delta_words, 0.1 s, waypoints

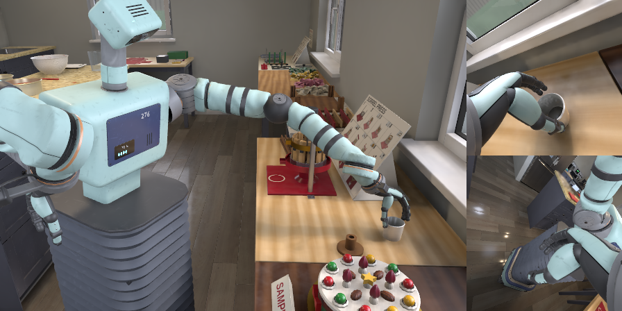R -300 331 495, 0 100 0, -68 0 74, 44, tips 13 11 105, 20 67 106, 6 68 106. L 445 575 881, 13 95 -27, -90 0 -44, 65, tips 13 -1 105, 20 -78 106, 6 -78 105. Base. Camera 629, -1 39 92, 100 2 0

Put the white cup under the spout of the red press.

R right 0 cw 1 open 1t500500500i500500500m500500500 L down 10 tipaway 0 close 9t500495500i500504500m500505500 B500500500
